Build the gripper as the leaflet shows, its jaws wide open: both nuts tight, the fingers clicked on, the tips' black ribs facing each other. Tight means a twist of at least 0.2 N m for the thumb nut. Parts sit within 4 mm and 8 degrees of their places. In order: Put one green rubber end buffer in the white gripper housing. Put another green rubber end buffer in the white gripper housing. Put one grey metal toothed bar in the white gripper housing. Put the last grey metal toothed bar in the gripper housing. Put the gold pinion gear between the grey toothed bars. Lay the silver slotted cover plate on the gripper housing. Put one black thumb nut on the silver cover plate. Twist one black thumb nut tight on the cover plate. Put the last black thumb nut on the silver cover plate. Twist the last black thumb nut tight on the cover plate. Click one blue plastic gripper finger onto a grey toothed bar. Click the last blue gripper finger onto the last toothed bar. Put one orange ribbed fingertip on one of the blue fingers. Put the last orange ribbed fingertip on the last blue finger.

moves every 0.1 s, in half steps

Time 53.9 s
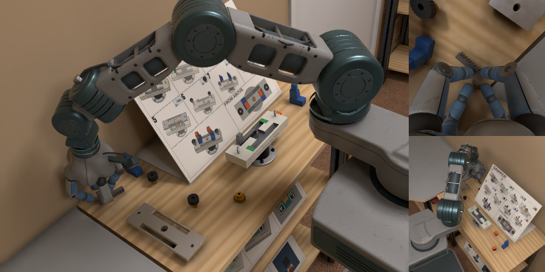C540 R412675415484597516418496443026t500478657i523500658m500523658r477500657e486579406

hold
R500500500
Rt500505500i495500500m500495500r504500500
hold
Ri495500500m500495500r504500500
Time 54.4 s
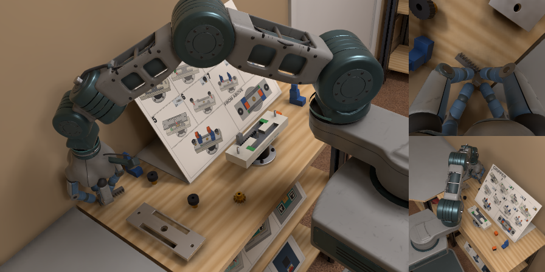C540 R412676415484597516418496443020t500481657i520500658m500520658r480500657e486579406

Rt500505500i495500500m500494500r505500500
Rt500505500i495500500m500494500
Rt500505500i495500500m500494500r505500500
Rt500499500i494500500m500499500r505500500
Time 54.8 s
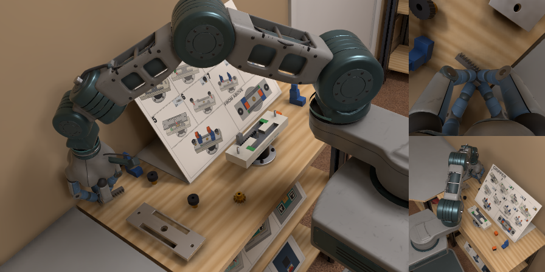C540 R412676415484597516418496443011t500485658i514500658m500515659r485500657e486579406

Ri494500500r505500500
Rt500503499i498500499m500496498r501500499
Rt500507498i494500496m500491496r505500497
Rt500509496i489500493m500486493r510500494
